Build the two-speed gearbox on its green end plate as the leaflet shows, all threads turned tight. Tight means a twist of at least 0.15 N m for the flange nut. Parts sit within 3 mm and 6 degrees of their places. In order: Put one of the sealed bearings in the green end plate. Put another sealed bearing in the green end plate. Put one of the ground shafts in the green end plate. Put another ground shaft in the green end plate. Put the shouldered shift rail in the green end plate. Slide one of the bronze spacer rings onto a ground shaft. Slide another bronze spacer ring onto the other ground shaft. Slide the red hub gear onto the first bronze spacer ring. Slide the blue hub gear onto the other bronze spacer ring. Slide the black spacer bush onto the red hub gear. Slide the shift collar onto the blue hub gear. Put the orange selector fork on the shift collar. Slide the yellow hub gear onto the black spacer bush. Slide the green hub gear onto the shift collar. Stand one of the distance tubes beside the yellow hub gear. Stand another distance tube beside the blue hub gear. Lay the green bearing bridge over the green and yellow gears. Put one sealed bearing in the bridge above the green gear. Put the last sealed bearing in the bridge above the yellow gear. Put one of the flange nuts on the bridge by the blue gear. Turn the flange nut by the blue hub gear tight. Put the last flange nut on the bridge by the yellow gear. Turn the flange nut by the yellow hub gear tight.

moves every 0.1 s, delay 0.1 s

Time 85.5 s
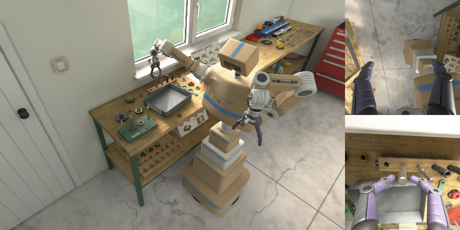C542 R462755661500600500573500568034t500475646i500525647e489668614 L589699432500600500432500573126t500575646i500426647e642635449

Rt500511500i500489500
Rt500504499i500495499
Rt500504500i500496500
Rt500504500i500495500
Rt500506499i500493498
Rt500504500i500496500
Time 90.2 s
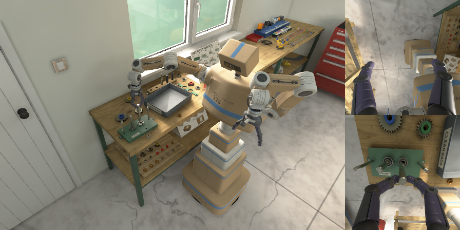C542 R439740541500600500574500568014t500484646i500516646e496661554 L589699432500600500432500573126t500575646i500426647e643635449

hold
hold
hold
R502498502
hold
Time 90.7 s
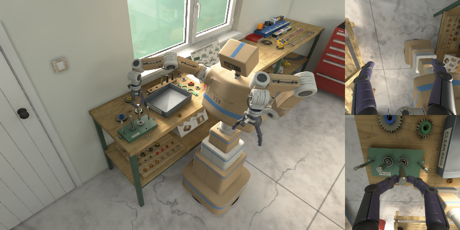C542 R439740541500600500574500568014t500484646i500516646e496661554 L589699432500600500432500573126t500575646i500426647e643635449

hold
hold
R502502500
R503507501501500499500
R503507501
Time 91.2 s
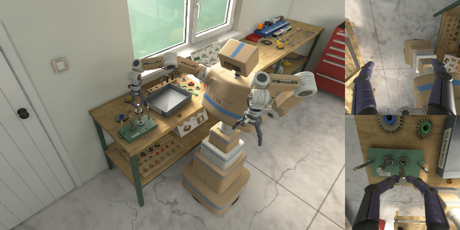C542 R439741541500600500574500568014t500484646i500516646e495661554 L589699432500600500432500573126t500575646i500426647e643635449

R503505501500500499500
R503503501500500499500
R502501501
R502499501
hold
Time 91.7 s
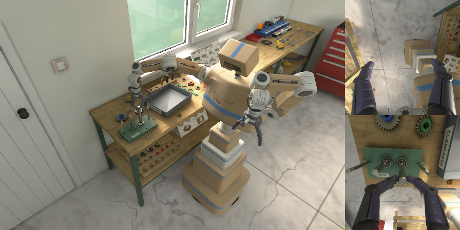C542 R439745541502600501574498568014t500485646i500516646e494663553 L589699432500600500432500573126t500575646i500426647e643635449

hold
hold
hold
R501502500
R501506500
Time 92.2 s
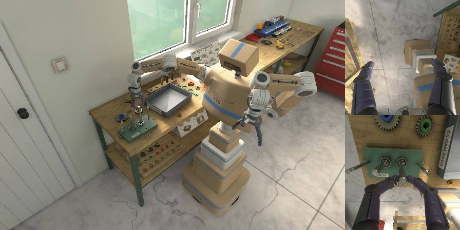C542 R439745542502600501574498568014t500484646i500516646e494663553 L589699432500600500432500573126t500575646i500426647e643635449

R502507500500500499500
R502505501
Rt500511495i500481491
hold
hold
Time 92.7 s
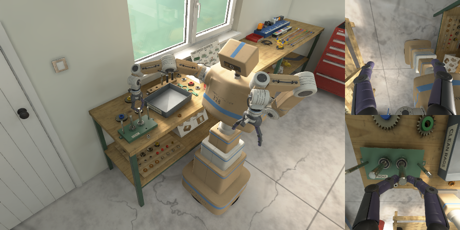C542 R439749542503600501574497568014t500484646i500516646e493666553 L589699432500600500432500573126t500575646i500426647e643635449

hold
R502498500
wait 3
R502504501
R502510501500500501500
R502512501
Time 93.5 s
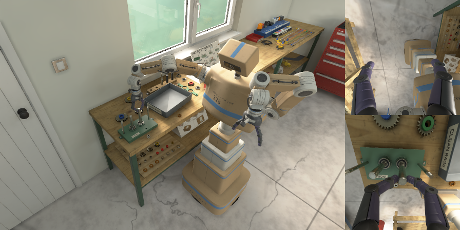C542 R439750541503600501574497568014t500484645i500515646e493666552 L590699432500600500432500573126t500575646i500426647e643635449

R502510501
R502506501
R502502501
hold
R502498500
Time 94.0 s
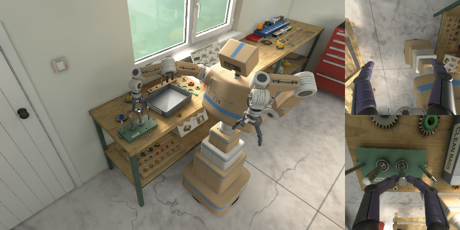C542 R439756542502600501574498568014t500484645i500515646e493669550 L589699432500600500432500573126t500575646i500426647e643635449

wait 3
R502499501t500506498i500491497
Rt500501500i500499500
Rt500498500i500502500
Rt500496500i500504500
Rt500495500i500504500
hold
Ri500503500
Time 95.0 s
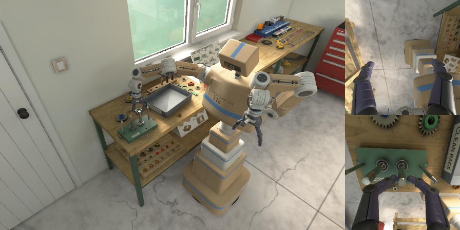C542 R439756542502600501574498568022t500480646i500519646e493669550 L590699432500600500432500573126t500575646i500426647e643635449

hold
Rt500499500i500502500
hold
hold
R501497500t500501500i500499500
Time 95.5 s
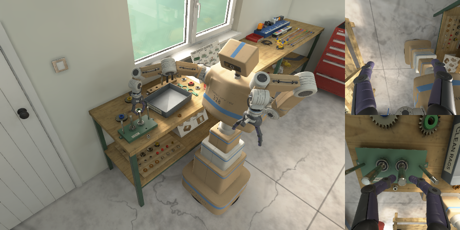C542 R439756542502600501574498568028t500477646i500522646e493669550 L590699432500600500432500573126t500575646i500426647e643635449

R501490500t500501500i500499500
R502482501
R503476504
R504474508
R506481518500501500500
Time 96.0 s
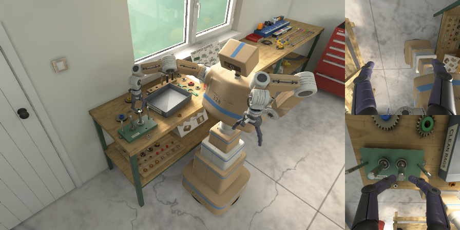C542 R440748542502600501574498568026t500478646i500521646e494666552 L590699432500600500432500573126t500575646i500426647e643635449

R509490530500502500500
R512495541500503500500
R514498547
R515499551501503500500
R515499551501503500500
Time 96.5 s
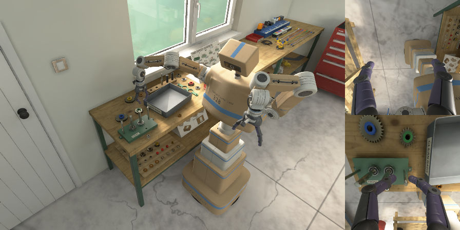C542 R445745562501600500576499565026t500478646i500521646e498659553 L590699432500600500432500573126t500575646i500426647e643635449

R515499551501503500500
R515499552501503500500
R515498552500503500500
R514498551500503500500
R515499553501503500500
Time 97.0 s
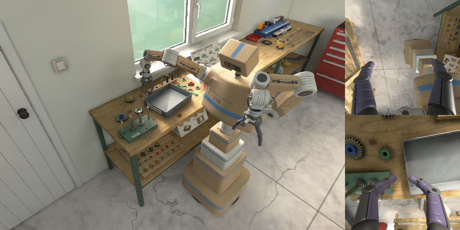C542 R452744590501600500580500560026t500478646i500521646e496658559 L589699432500600500432500573126t500575646i500426647e643635449

R515499552501503500500
R515498552501503500500
R515499551501503500500
R515499552500503500500
R515498552500503500500
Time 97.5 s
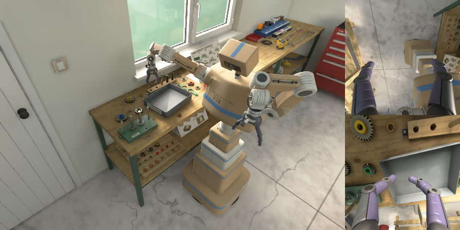C542 R460745619501600500583499555026t500478646i500521646e490658574 L589699432500600500432500573126t500575646i500426647e642635449

R515498552501502501500
R515498552501503501500
R515498551501503500500
R516499552500503500500
R515499550500503500500
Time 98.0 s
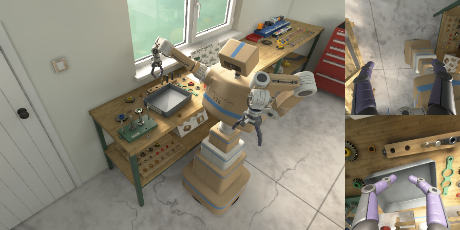C542 R467745648500600500586500551026t500478646i500521646e489659597 L589699432500600500432500573126t500575646i500426647e642635449

R514498548501503501500
R512498540501502501500
R511499533501502500500
R507498522
R505498514
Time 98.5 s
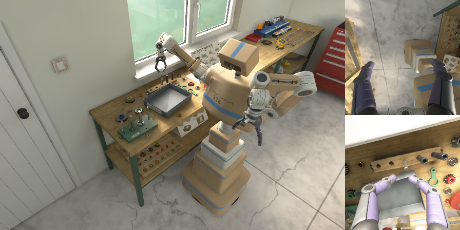C542 R474745670500600500588500547026t500478646i500521646e495662619 L590699432500600500432500573126t500575646i500426647e642635449

R503498508
R503498505
hold
hold
hold
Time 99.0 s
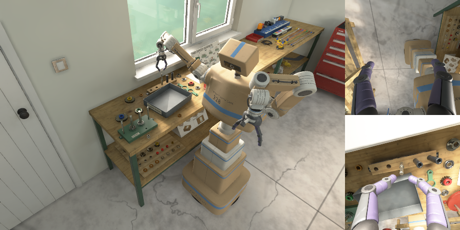C542 R474745673500600500588500547026t500478646i500521646e497663623 L589699432500600500432500573126t500575646i500426647e642635449

hold
R501499500
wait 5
R501498499
hold
hold
hold
R502505498
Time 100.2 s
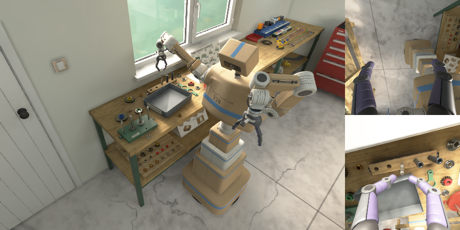C542 R474745673500600500588500547026t500478646i500521646e497663623 L589699432500600500432500573126t500575646i500426647e642635449

R502512497499501501500
R501518497
R501521498500500500500
R502517499
R502511500
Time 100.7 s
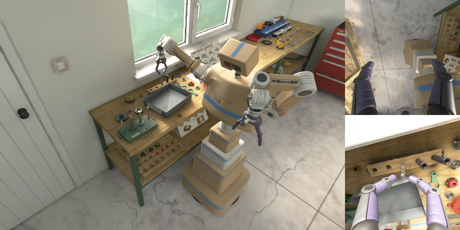C542 R474751672500600499589501546026t500478646i500521646e494667622 L589699432500600500432500573126t500575646i500426647e642635449

R502506500
R501503500
hold
hold
hold
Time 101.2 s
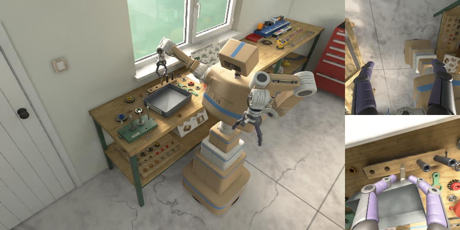C542 R474757672500600500589500546026t500478646i500521646e493669622 L589699432500600500432500573126t500575646i500426647e642635449

Rt500505500i500496500
hold
Ri500495500
Rt500505500i500495500
Ri500495500
Rt500505500i500495500
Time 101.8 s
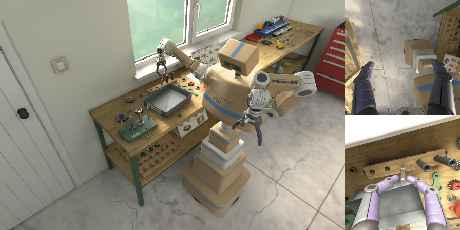C542 R474757672500600500589500546014t500485646i500516646e493669622 L589699432500600500432500573126t500575646i500426647e642635449

Rt500504500i500495500
Rt500502499i500496498
Rt500506497i500490496
Rt500510495i500485493
hold
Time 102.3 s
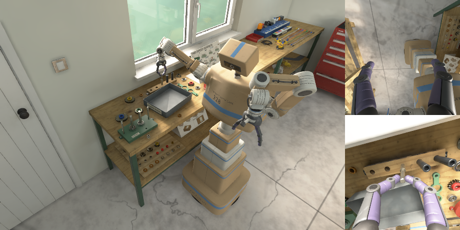C542 R474757672500600500589500546008t500488646i500512646e493669622 L589699432500600500432500573126t500575646i500426647e642635449

Rt500510496i500485494
hold
hold
R502489500
R502479500
R502468499
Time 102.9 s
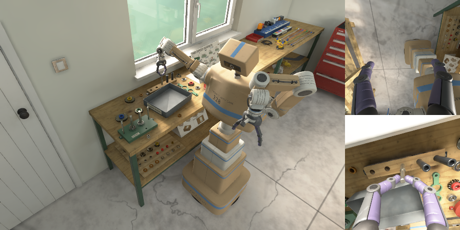C542 R474755672500600500589500546007t500488645i500512646e493669622 L589699432500600500432500573126t500575646i500426647e642635449

R501460497
R498462491
R495469482
R490472469
R486472460e500479467
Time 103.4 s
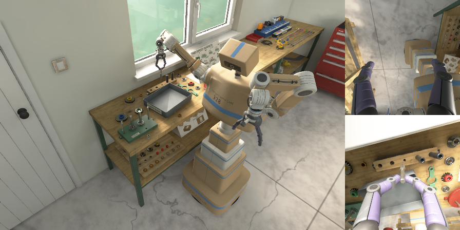C542 R473738668499600500589500546007t500488645i500512646e497659618 L590699432500600500432500573126t500575646i500426647e642635449

R485472455
R485471453e506479466
R485473454e510480471
R485473456e512483476
R487475460e511487481
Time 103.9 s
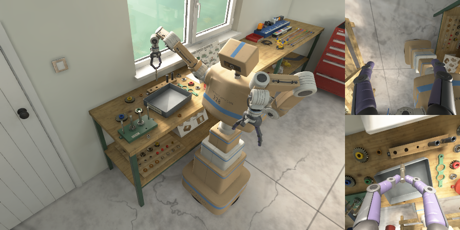C542 R464724644500600500589500546007t500488645i500512646e499648599 L589699432500600500432500573126t500575646i500426647e642635449

R489478466e509490486
R492484476e507493493
R496489484
R499494493
hold
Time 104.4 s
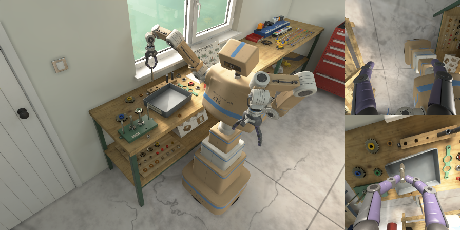C542 R458714627500600500589500546007t500488645i500512646e503642591 L589699432500600500432500573126t500575646i500426647e642635449

hold
hold
hold
B502502500
B506507500
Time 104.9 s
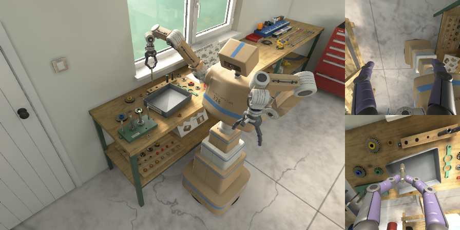C542 R457714627500600500589500546007t500488645i500512646e503642592 L589699432500600500432500573126t500575646i500426647e642635449

B513513500
R502497497 B521521500
B527528500
B532533500
B537538499
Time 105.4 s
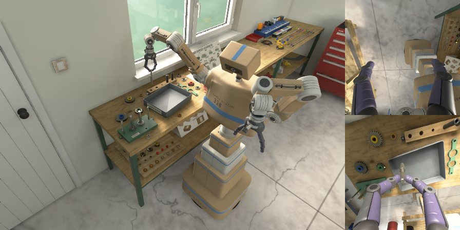C542 R457714615500600500589500547007t500488645i500512646e503642579 L589699420500600500432500573126t500575646i500426647e642635436

B541542499
B544545500
B546547500
B547549500
B547548500
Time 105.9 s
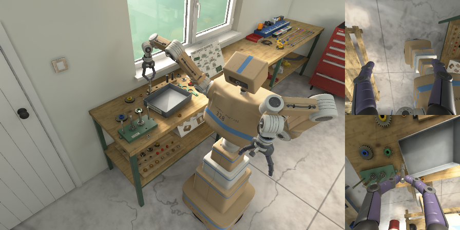C542 R456714582500600500589500546007t500488645i500512646e502642547 L588699387500600500432500573126t500575646i500426647e641635404

B545546500
B543544500
B539541500
B534535500
B529529499
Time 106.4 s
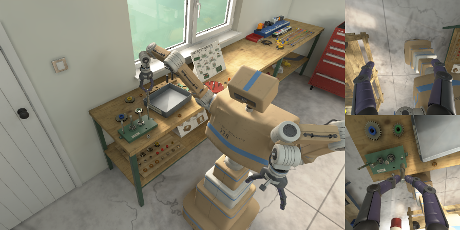C542 R456714548500600500589500546007t500488645i500512646e502642513 L587699353500600500432500573126t500575646i500426647e641635370

B522522499
B516516500
B509510500
hold
hold
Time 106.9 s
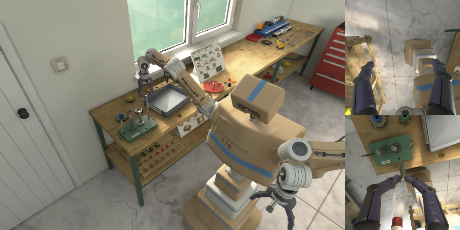C542 R456714532500600500589500546007t500488645i500512646e501642497 L587699337500600500432500574126t500575646i500426647e640635354

hold
hold
hold
hold
hold
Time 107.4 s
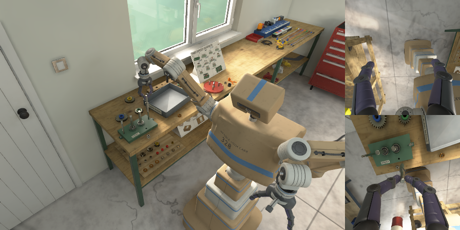C542 R455714533500600500589500546007t500488645i500512646e501642497 L587699337500600500432500574126t500575646i500426647e640635354

hold
hold
hold
R501505498500498500500
R500514497500496500500
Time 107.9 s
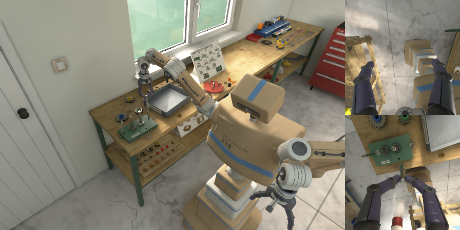C542 R456714533500600500589500546007t500488645i500512646e501642497 L587699338500600500432500574126t500575646i500426647e640635354

R499524495500494500500
R498532494500492500500
R498538493500490500500
R498540493500490501500
R498537493500491501500
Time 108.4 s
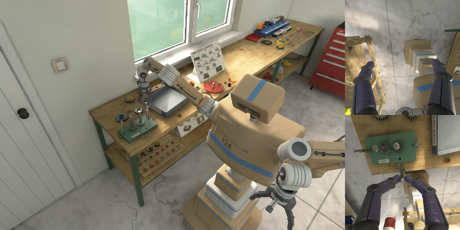C542 R454730530501600500582500557007t500488645i500512646e493650490 L587699337500600500432500574126t500575646i500426647e640635354

R499530494500492500500
R500519496500494500500
R501511497500497501500
R501505498500498501500
R501501499
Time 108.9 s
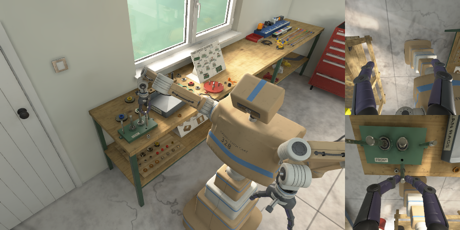C542 R453745527500600500574500567007t500488645i500512646e486659486 L587699337500600500432500574126t500575646i500426647e640635354

R501499500
hold
hold
hold
hold
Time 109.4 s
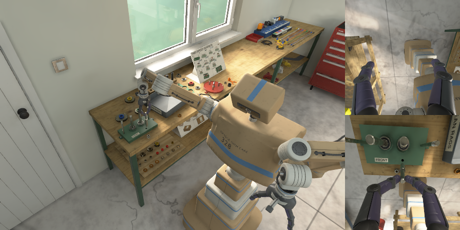C542 R453746527500600500573500568007t500488645i500512646e486660486 L587699337500600500432500574126t500575646i500426647e640635354

R499502502501500500500
R497506504
R497507504
R499505503501500499500
R500502502
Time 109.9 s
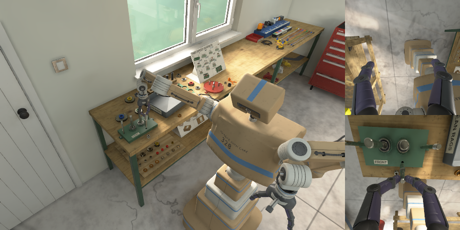C542 R451749528500600501573499568007t500488645i500512646e484662487 L587699337500600500432500574126t500575646i500426647e640635354

R500500501
R500499501
hold
R502498500
hold
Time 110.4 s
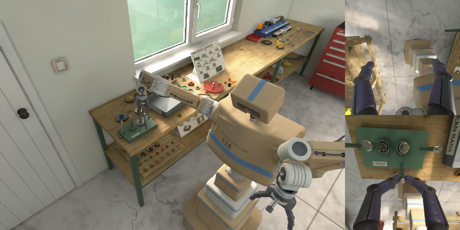C542 R450750529501600502573498568007t500488645i500512646e484663488 L587699337500600500432500574126t500575646i500426647e640635354

hold
R502502500499500500500
R502506500
R501507500
R501506500
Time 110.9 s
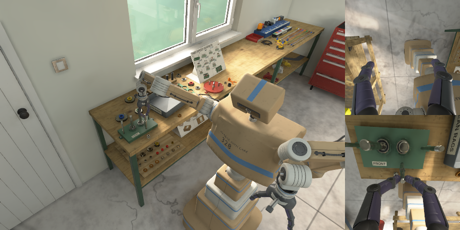C542 R451752529501600501573499568007t500488645i500512646e483664488 L587699337500600500432500574126t500575646i500426647e640635354

hold
R502499500
hold
hold
hold
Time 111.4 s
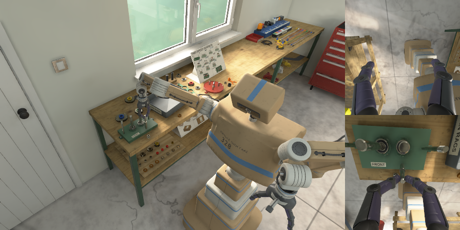C542 R451754529501600501573499568007t500488645i500512646e482665488 L587699337500600500432500574126t500575646i500426647e640635354

R501502500
R501506500499500500500
R501506500
R502504500
hold
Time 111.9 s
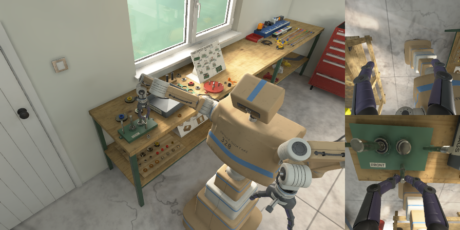C542 R450757529502600500573499568007t500488645i500512646e482667489 L587699338500600500432500574126t500575646i500426647e640635354

hold
R501499500
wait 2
Rt500507497i500488495
Rt500502499i500496498
Rt500499500i500501500
Rt500497500i500503500
Rt500495500i500505500
Rt500494500i500506500
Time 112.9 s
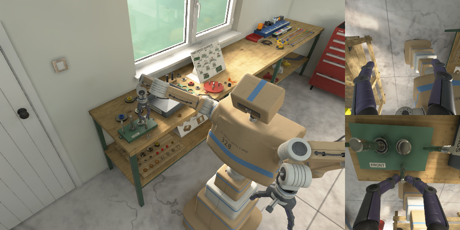C542 R450757529501600500573499568010t500487646i500513646e481667489 L587699337500600500432500574126t500575646i500426647e640635354

Ri500504500
hold
hold
hold
R502488500
R502478500
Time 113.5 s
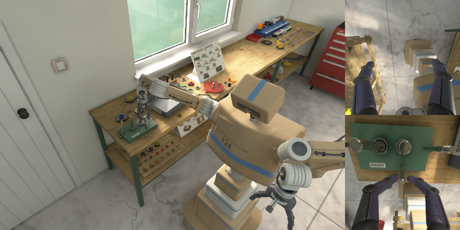C542 R450757529501600500573499568021t500481646i500518646e481667489 L587699337500600500432500574126t500575646i500426647e640635354

R505475502501500501500
R507479503
R505487502
hold
R502498501
